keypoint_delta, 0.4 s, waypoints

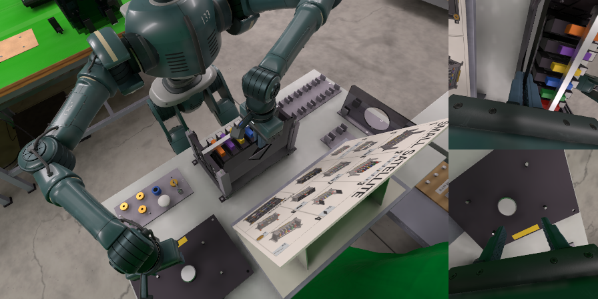R -217 651 77, 0 100 0, -94 0 -34, 62. L 36 566 374, 0 100 0, -57 0 82, 5. Base. Camera 763, -9 84 53, 99 11 0

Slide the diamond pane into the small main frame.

R500500500 L500541501503500495498500503
